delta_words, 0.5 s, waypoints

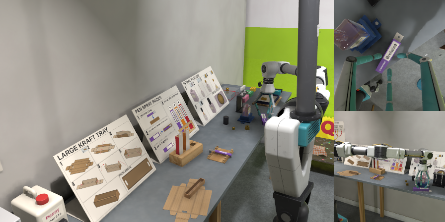R 569 774 1713, 0 100 0, 98 0 -17, 54, tips 0 -33 199, 29 17 200, -29 17 200. Base. Camera 1621, -2 39 92, 100 5 0

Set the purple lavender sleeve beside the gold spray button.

R left 2 near 1 tipaway 0 close 1t500501501i500500500m499500500 B500500500
